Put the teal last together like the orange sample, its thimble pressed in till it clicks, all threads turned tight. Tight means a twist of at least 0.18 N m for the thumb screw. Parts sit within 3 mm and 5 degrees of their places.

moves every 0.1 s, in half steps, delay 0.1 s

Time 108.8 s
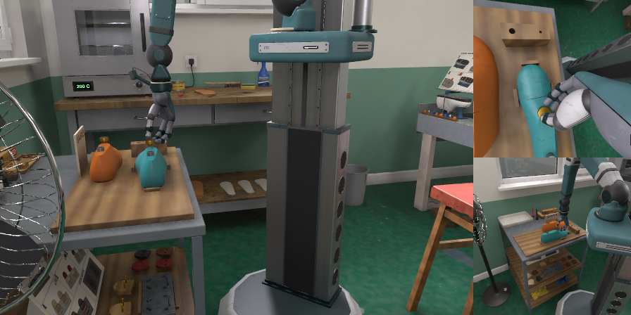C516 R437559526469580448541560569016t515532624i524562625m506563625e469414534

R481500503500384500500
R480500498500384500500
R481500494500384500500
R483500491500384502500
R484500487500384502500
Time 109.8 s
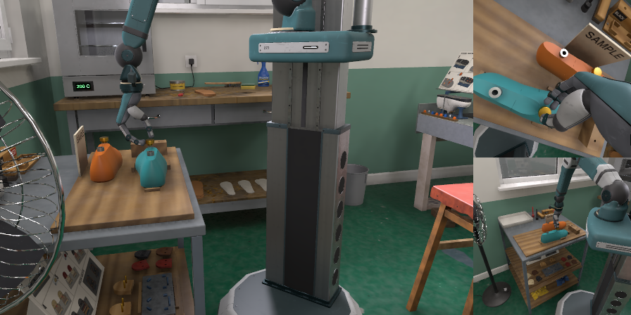C516 R433559523560580504420560495018t515530624i524563625m507563625e465421534

R510500481500384500500
R513500484500386500500
R515500487500384500500
R518500491500384500500
R521500496500384500500
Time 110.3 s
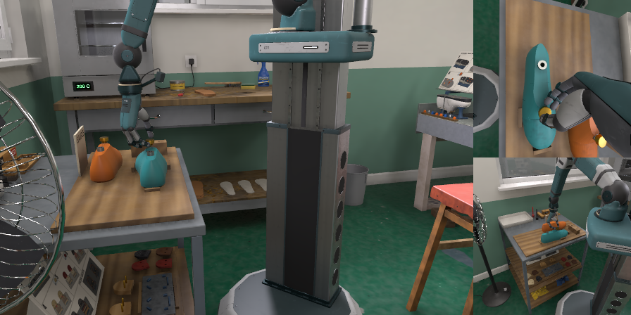C516 R435559521524580555467560427018t515530624i524563625m507563625e467421527

R520500500500386500500
R520500504500384500500
R519500508500384500500
R516500511500386498500
R513500515500386498500
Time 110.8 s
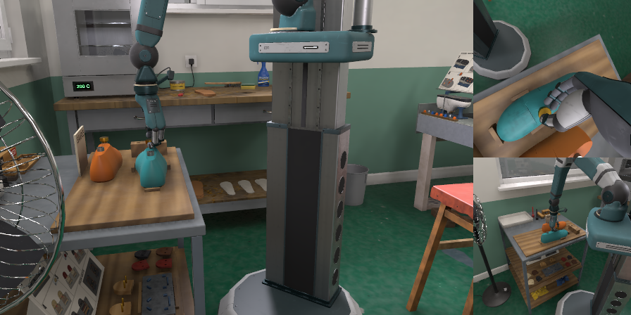C516 R438559522463580547549560437018t515530624i524563625m507563625e470417523

R511504518500384500500
R504506519500390500500t500505500i500496500m500496500
R501506515500416500500
R499508508500446500500i500495500m500495500
R497506504500474500500t500499500i500495500m500495500
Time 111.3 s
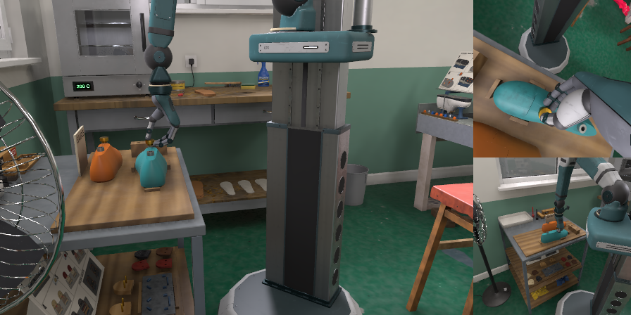C516 R438560524440580499580560501013t515532625i524560625m507560625e470416526

Ri500495500m499500500
Rt500502500i500498500m499500500
Rt500510498i499498499m500497499
R496502497500504500500
R497504495500518500500m500497499
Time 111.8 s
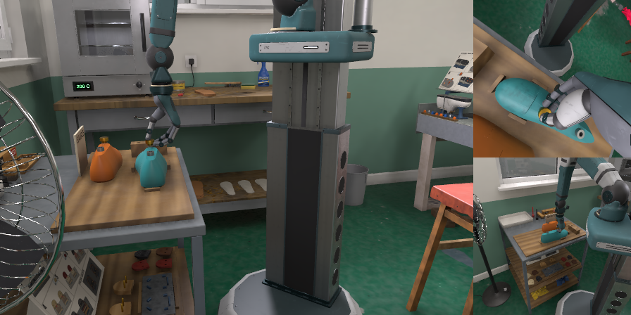C516 R439560524440580495579561506011t515532625i524557626m506558625e470416527

R497504493500540498500t500508498
R494504487500574498500
R491504482500602500500t502508498
R489504482500614500500
R485506485500618500500
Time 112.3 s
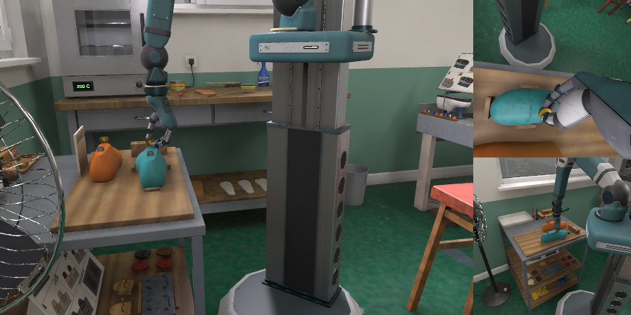C516 R438560522448580530569560460010t515533625i524557625m506558625e470417524

R482506488500618500500
R481504492500618500500
R480504498500618500500
R479506502500618500500
R480506506500618500500
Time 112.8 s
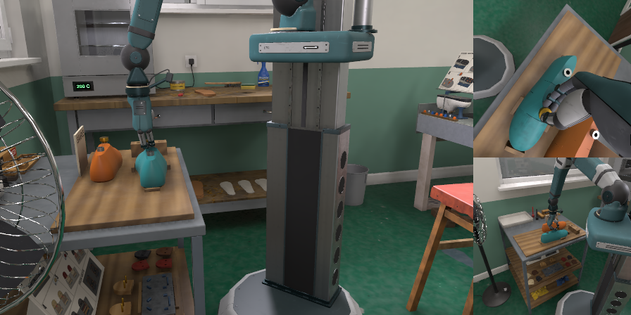C516 R436560521502580560497560420010t514533625i524557625m506559625e468420524

R484506511500618500500
R487506514500618500500
R491506517500618500500
R494506519500618500500
R498506520500618500500
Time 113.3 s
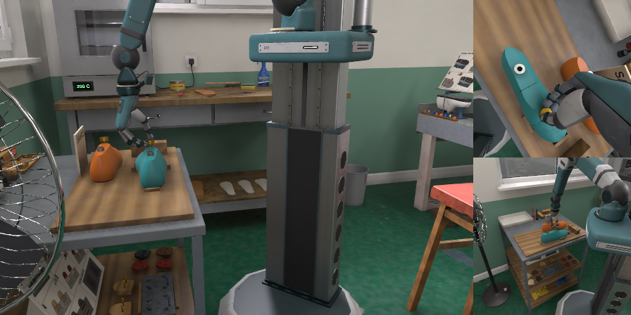C516 R433560522554580527428560465010t515533624i524557625m506559625e465423530

R504506521500618500500
R508504520500618500500
R513506519500616500500
R515506515500616500500
R520506512500618500500
